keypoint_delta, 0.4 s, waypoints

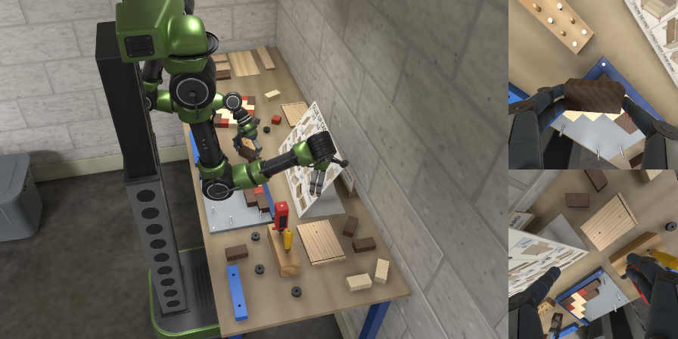R 229 1079 1062, 0 100 2, -34 2 -94, 96, tips 0 -57 145, 12 56 147, -12 56 147. L -26 1208 1361, 0 100 -1, 78 -1 -63, 75, tips 0 47 145, 12 -46 147, -12 -45 147. Base. Camera 1345, 0 69 72, 100 0 0

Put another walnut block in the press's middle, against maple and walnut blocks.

R612535489510502495486497495t500500500i500500500m500500500 L500500500489500509513500490t500491500i500506500m500506500 B500500500
